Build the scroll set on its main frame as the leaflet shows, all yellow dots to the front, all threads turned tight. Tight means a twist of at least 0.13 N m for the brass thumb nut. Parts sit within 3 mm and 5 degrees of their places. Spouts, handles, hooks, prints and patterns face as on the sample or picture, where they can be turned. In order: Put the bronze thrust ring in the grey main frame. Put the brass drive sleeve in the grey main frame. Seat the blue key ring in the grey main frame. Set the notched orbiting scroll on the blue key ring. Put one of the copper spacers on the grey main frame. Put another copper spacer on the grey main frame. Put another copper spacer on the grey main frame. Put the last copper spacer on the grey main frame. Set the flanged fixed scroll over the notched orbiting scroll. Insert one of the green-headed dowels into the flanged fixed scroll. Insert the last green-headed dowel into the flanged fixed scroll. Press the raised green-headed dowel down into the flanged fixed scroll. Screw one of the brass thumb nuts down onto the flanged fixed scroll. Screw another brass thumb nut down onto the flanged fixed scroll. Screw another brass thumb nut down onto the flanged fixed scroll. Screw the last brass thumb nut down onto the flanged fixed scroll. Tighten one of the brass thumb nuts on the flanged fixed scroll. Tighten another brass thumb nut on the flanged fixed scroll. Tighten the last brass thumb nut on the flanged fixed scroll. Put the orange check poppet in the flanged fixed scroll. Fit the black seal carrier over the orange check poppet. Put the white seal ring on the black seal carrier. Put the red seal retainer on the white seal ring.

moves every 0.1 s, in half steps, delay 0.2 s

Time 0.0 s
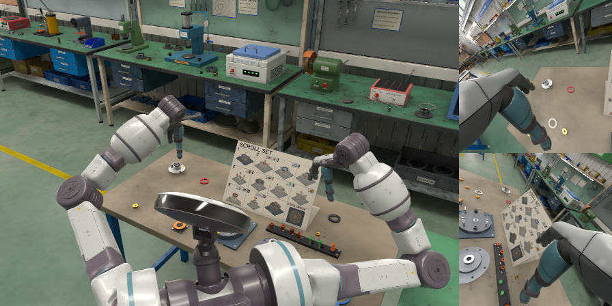C530 R587706549499600501472499596119t521486652i530630654m506630655e655731468 L444696606500600500528500404119t522514652i530370654m506370654e376690508

hold
B500501499
B501504495
B501509489
B502514482
B502519477
B503523472
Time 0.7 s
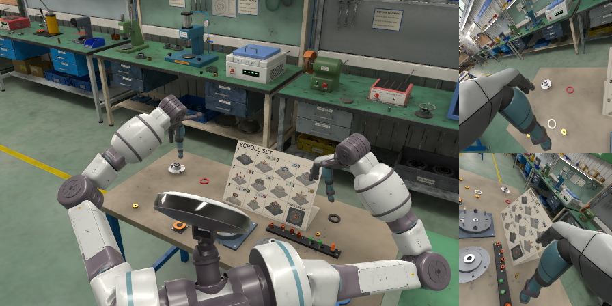C530 R588706547499600501474499596119t521486652i530630654m506630655e653731463 L447696607500600500526500404119t522514652i530370654m506370654e376690511

B504527468
B505530463
B505533459
B505536456
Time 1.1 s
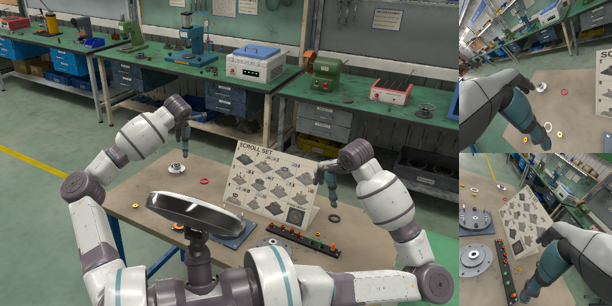C530 R589706539499600501480499598119t521486652i530630654m506630655e650731453 L453696609500600500520500402119t522514652i530370654m506370654e376689517

B506538454
B506539452
B506540451
B506540451
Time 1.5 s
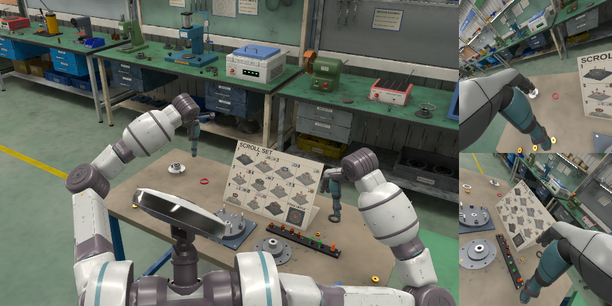C530 R591706525499600501492499600119t521486652i530630654m506630655e641731432 L464696611500600500508500400119t522514652i530370654m506370654e376689529

B507540451
B507539452
B506537453
B505535456
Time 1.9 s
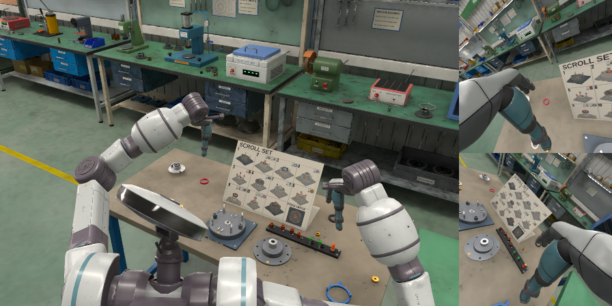C530 R591706507500600501508499600119t521486652i530630654m506630655e623731405 L479696612500600500492500400119t522514652i530370654m506370654e380689546

B505533459
B504530463
B504527467
B503523472
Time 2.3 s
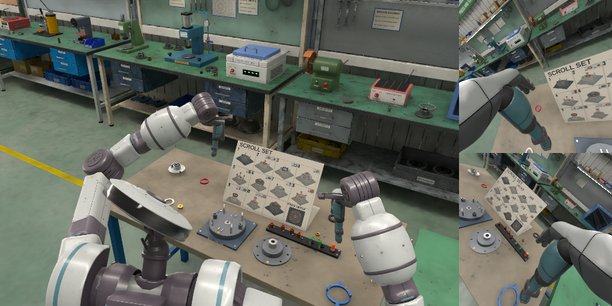C530 R589706493500600501520499598119t521486652i530630654m506630655e609731388 L490696610500600500480500402119t522514652i530370654m506370654e384689557

B503519477
B502514483
B501509488
B500505494
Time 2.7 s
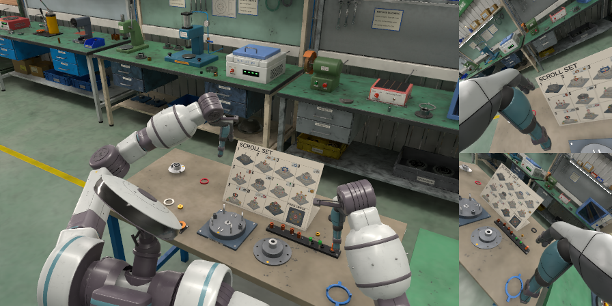C530 R586706484500600501528499596119t521486652i530630654m506630655e600731379 L497696609500600500472500404119t522514652i530370654m506370654e387689564

hold
hold
hold
hold
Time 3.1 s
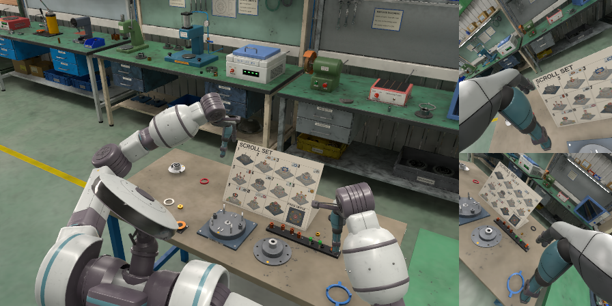C530 R586706483500600501529499596119t521486652i530630654m506630655e598731378 L499696609500600500471500404119t522514652i530370654m506370654e388689564

Le490482496
Le482456491
Le478438486
Le475434483
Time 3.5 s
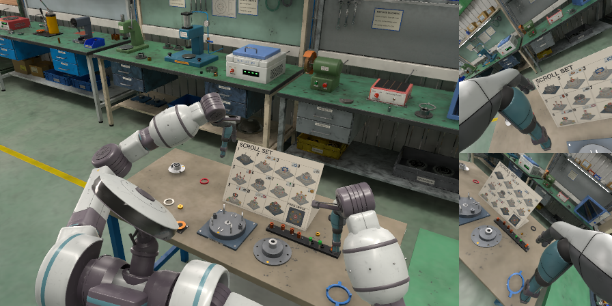C530 R586706483500600501529499596119t521486652i530630654m506630655e599731378 L499696609500600500471499404119t522514652i530370654m506370654e387688564

Le477436481
L500498500e480436479
Le486436477
Le487438476
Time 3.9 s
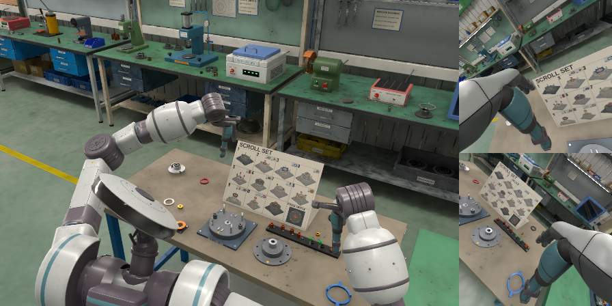C530 R586706483500600501529499596119t521486652i530630654m506630655e599731378 L499696609499600500471500404119t522514652i530370654m506370654e382672560

Le489436472
Le493436470
Le497434467
Le497456477
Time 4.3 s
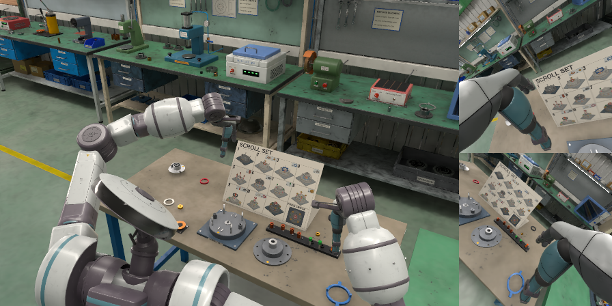C530 R586706483500600501529499596119t521486652i530630654m506630655e599731378 L499696609499600500471499404119t522514652i530370654m506370654e380663556

hold
hold
hold
hold
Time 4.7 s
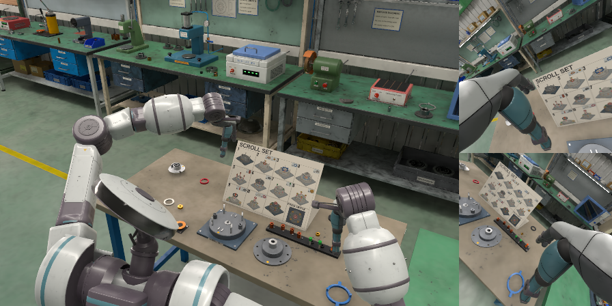C530 R586706482500600501529499596119t521486652i530630654m506630655e598731378 L499696609500600500471500404119t522514652i530370654m506370654e380654551

Li499500500m500510500
Li496500500m500536493
Li493500499m501564468
Li493500499m502560447
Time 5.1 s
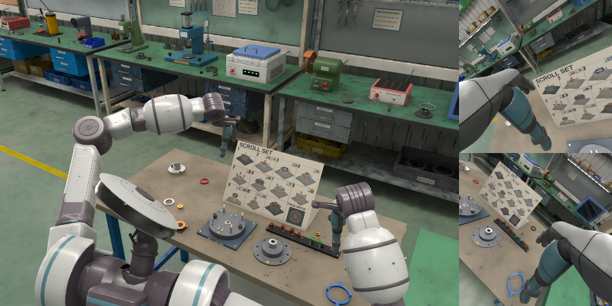C530 R586706483500600501529499596119t521486652i530630654m506630655e599731378 L499696609500600500471500404119t522514652i530370654m506372654e380654551

Lm503537448
hold
hold
Lm500501497
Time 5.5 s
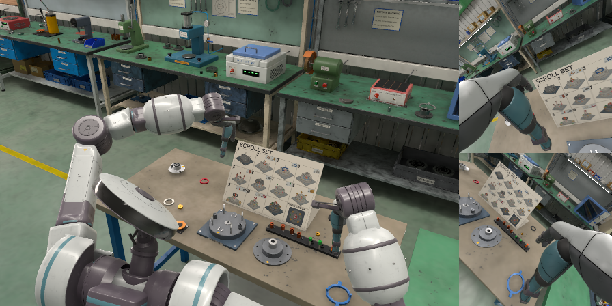C530 R586706483500600501529499596119t521486652i530630654m506630655e599731378 L499696609500600500471500404087t522514652i522371653m508442605e380654551

hold
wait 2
Ri499500500m500495500
Ri496500500m500471496
Ri494500499m501438475
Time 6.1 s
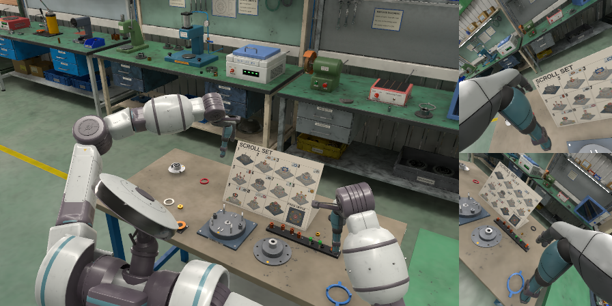C530 R586706483500600501529499596119t521486652i530630654m506630655e599731378 L499696609500600500471500404086t522514652i522371653m508446593e380654551

Ri493500499m502437452
Rm502458448
Rm502484467
Rm501495488
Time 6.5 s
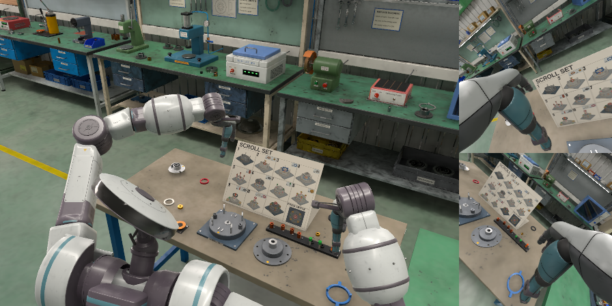C530 R586706483500600501529499596090t521486652i523629653m507563619e599731378 L499696609500600500471500404086t522514652i522371653m508446593e380654551

Rm501498493
Rm500499495
hold
hold
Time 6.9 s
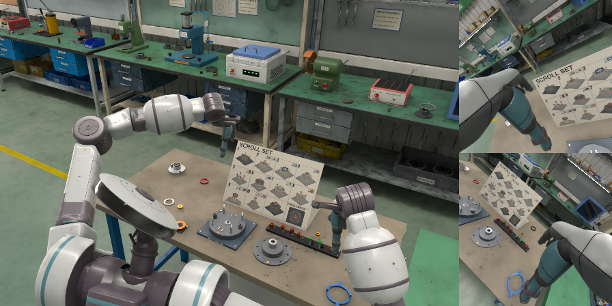C530 R586706483500600501529499596086t521486652i522629653m509555594e599731378 L499696609500600500471500404086t522514652i522371653m508446593e380654551

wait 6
R499500506t500502501i500491502 L495502497500502500500t500498501i500509502
R498502518t500505501i500487502 L489504491500504500500t500495501i500512502e483516508
R494514541t500508501i500486501 L474518482500508500500t500492501i500514501e463532515
R490530562t500511501i500488500 L460534473500510500500t500489501i500512500e442538514
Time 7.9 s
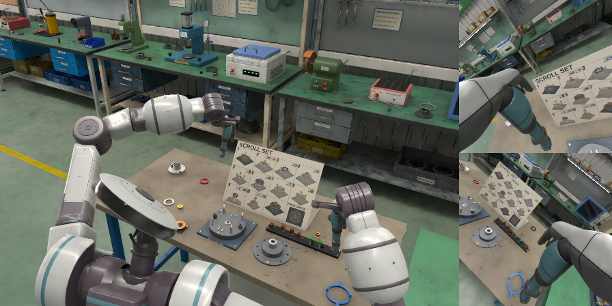C530 R586706483500600501529499596082t521487652i522625654m508554593e599731378 L498696608500600500470500405082t522513652i522375654m508446593e379654551

R488546582t500512501i500490500 L446554462500514500500t500488501i500511500e422536509
R486554592503500499500i500490498 L438562455501518498500i500510498e411536504
R485560597t500505499i500489493 L435570449498520499500t499495499i500511493e408538500
R485562597t500506499i501489487 L434572450498520499500t499494499i501510487e409540496
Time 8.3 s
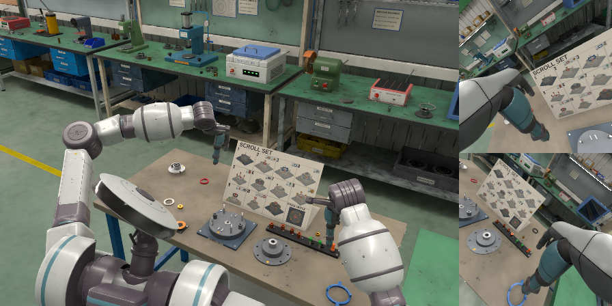C530 R584713497500600500529500596061t522501654i522609654m508554593e600725380 L490704602500600501462501407061t522499654i522392654m508446593e369660554

R490562597t500509500i503490484 L436572451498520499500t500492500i503510484
R496564594t500509498i503491488 L438574452500518500500t500491498i501503492
R507568591504498498500t500510492i502491494 L439578453500518500500t501491493i501503494
R518572586t502511484i501491498 L441580455498518499500t502489485e422546485
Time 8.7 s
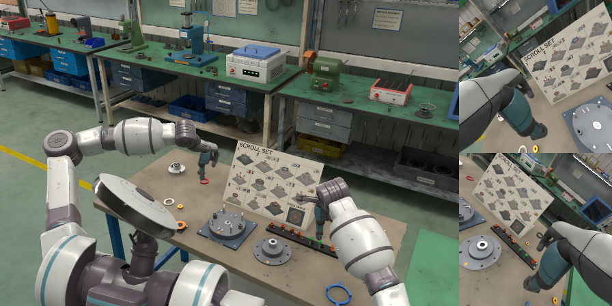C530 R581727518500600500529500596043t522510653i525592637m508554593e603710388 L475720590501600502449502414044t521490653i524407638m508446593e346671552

R527574582t502511482i500494500 L443582456497518501500t503489482e426544483
R531576583t502509487i501495500 L444580457500516500500t500492493i500502499m500500499e430544480
R534576582t500509494 L444582457500516500500t499492502i501509497m500500497e433550480
R534578582t500509498 L443582458498516499500t500500498i500500499m500500499e435552476
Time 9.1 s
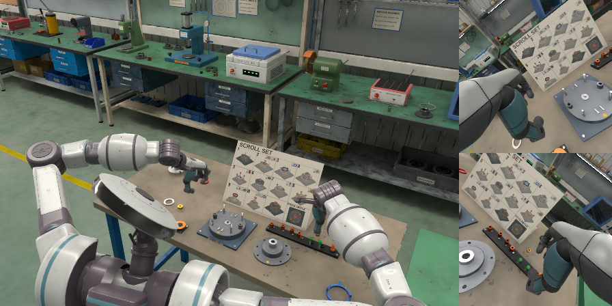C530 R586742535500600501528499596024t524524635i526583636m508554593e604699398 L464736581501600502438502421029t524477637i524408636m508446593e331680549

R531576580i500499500 L445582459498516499500t500500497i500501499e434552474
R529578574504500500500 L447582460500516500500t501502494i499495501m500500502e440550472
R524574560t500502500 L454574465500514500500m500500501e450544474
R519566542t500502500 L464564471500512500500e460534478
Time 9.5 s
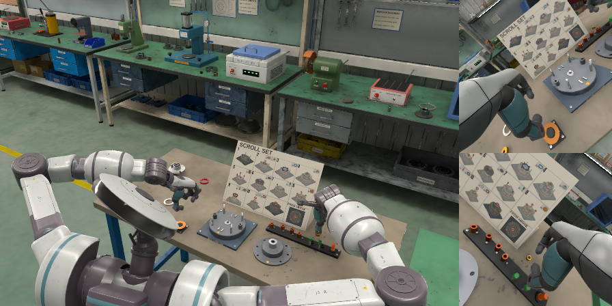C530 R591756550500600501528499596015t524533633i526581635m508554593e604692409 L454751573502600502431503428026t523475636i525411634m508446592e320688545

R511548523t500499500i500498499 L477546481t500500499
R505530510t501503499i501494498m500500497 L489528491500504500500
R502516501t500501500i499500500m500500499 L498512496
R500504500501500498500t500503499i500498499m500500499
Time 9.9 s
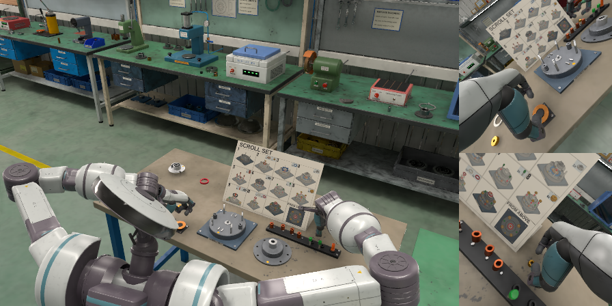C530 R594768557500600502528498596013t524534633i526580635m508554593e604689419 L447762568502600502426503433028t524475634i525408635m508446593e312696540

Rt500500501i500503501m500500502
hold
R500500500i500502501
L500502500
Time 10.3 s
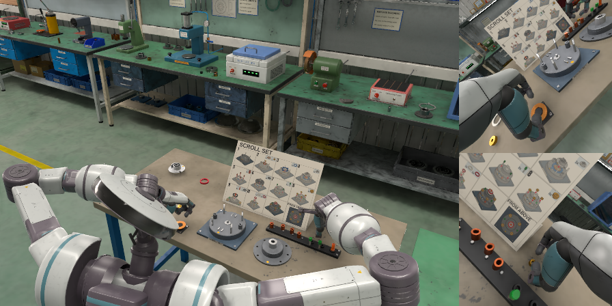C530 R594769557501600503528497596010t524536633i526579635m508554592e604689420 L447763568502600502426503433028t524475634i525408635m508446593e311697540

L498506499
L497514501497500501500
L497522501
L499528502
L499528502
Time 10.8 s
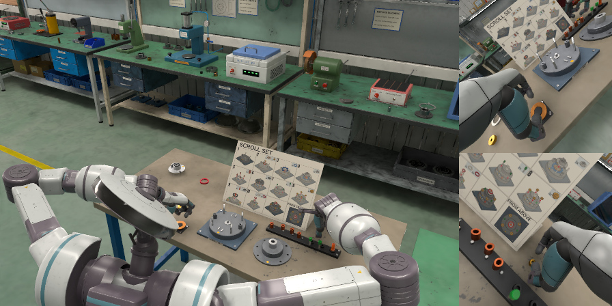C530 R594769557501600503528497596011t524536634i526580635m508554593e604689419 L447765568502600501426502433028t524475634i525408635m508446593e311698540

L499522502
L500516500
L500510500
hold
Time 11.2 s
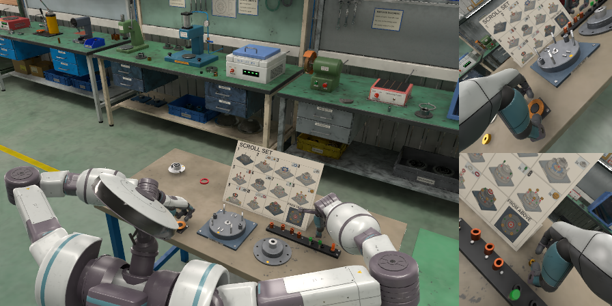C530 R594769557501600503528497596011t524536634i526580635m508554593e604689419 L447770568502600501426502433028t524475634i525408635m508446593e312700541

hold
hold
Lt500496499i500503500
Lt500495500i500505501
Lt500495500
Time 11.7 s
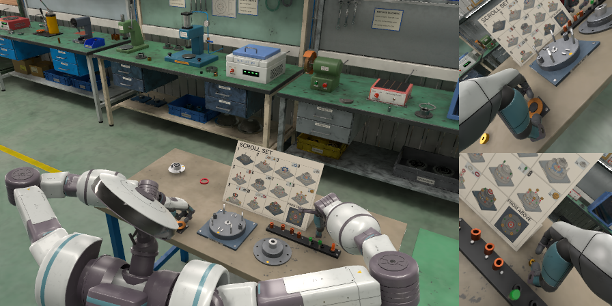C530 R594769557501600503528497596011t524536634i526580635m508554593e604689419 L447771568502600501426502433028t524475634i525408635m508446593e312701541

L500502500t500501500i500501500
Lt501493498i502508497m500500498
L500502500t502485495i503515493m500501496
L500496500t502479493i504520491
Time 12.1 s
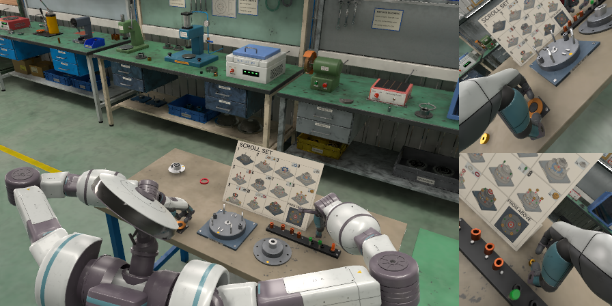C530 R594769557501600503528497596011t524536634i526580635m508554593e604689419 L447771568502600501426502433024t524473634i525411636m508446593e312701541

L500490500i503520491m500500496
L500486500t501478492i503521491m500500496
L500486500m500500496
L500490500m500500496
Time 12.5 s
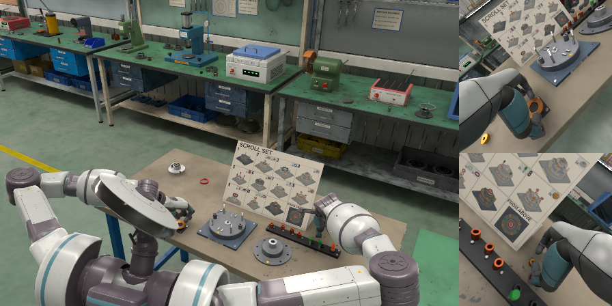C530 R594769557501600503528497596011t524536634i526580635m508554593e604689419 L447770568502600501426502433024t525473634i525411636m508446588e312700541

L500496500
Lm500500496
hold
Lm500499497
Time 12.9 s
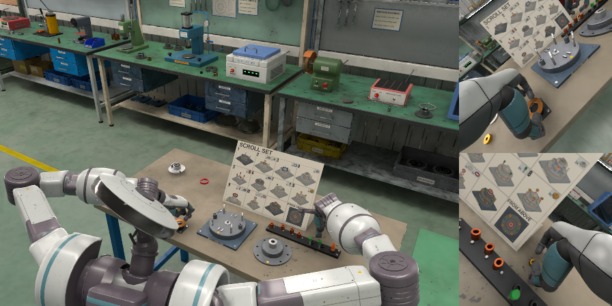C530 R594769557501600503528497596011t524536634i526580635m508554593e604689419 L447768568502600501426502433024t525473634i525411636m508446583e311700540

L504498500e504490500
L511492502500496500500
L525480508500492500500m500499498
L547466515500486500500
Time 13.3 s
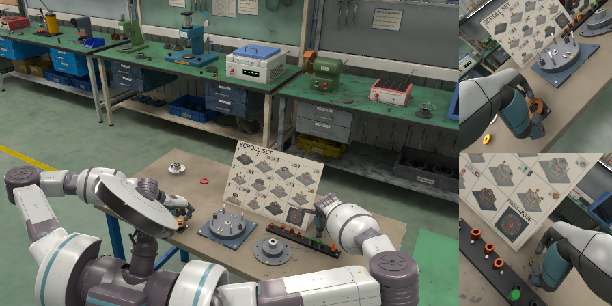C530 R594769557501600503528497596011t524536634i526580635m508554593e604689419 L448768568502600501426502432024t525473634i525411636m508445580e312698541

L569456521500480500500
L585452526501474503500e599460553
L593450524501470503500e609454552
L596452516500470500500e616452545
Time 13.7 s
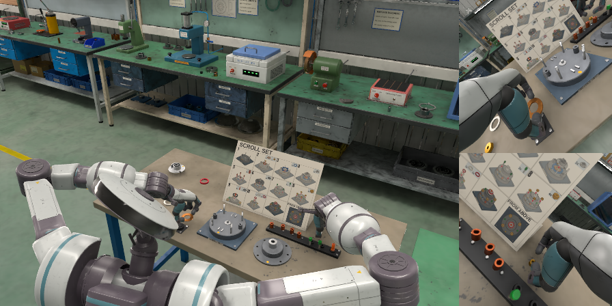C530 R594769557501600503528497596011t524536634i526580635m508554593e604689419 L460760572501600501436502423025t525473634i525411636m508444578e326693549

L596456500500470500500e621456539
L597462484502470501500e629462534
L596470470502468501500e633462528
L596478462502468501500e636464520
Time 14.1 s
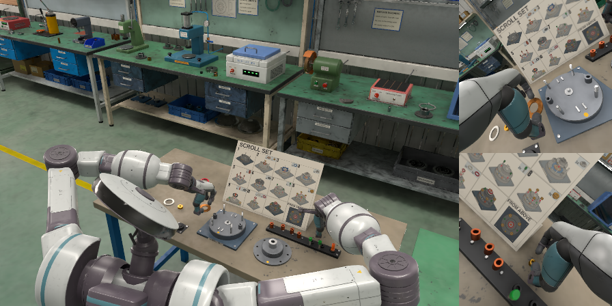C530 R594769557501600503528497596011t524536634i526580635m508554593e604689420 L479751573501600500454501411025t525473634i525411636m508444578e351684558

L584492462502474501500e624474512
L564518469501480503500e597494510
L538542481500488500500e566512507
L516558493500494500500
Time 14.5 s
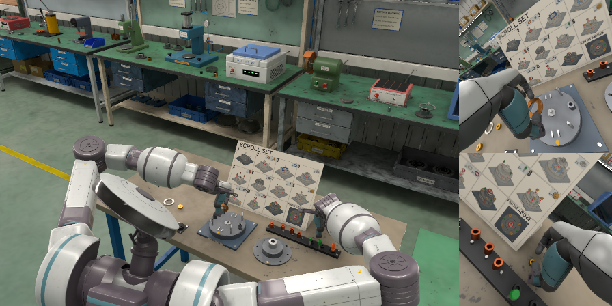C530 R594769557501600503528497596011t524536634i526580635m508554593e604689420 L495749567500600501470501405025t525473634i525411636m508444578e370679561

L503556499
L500540500
L501520498
L501506498
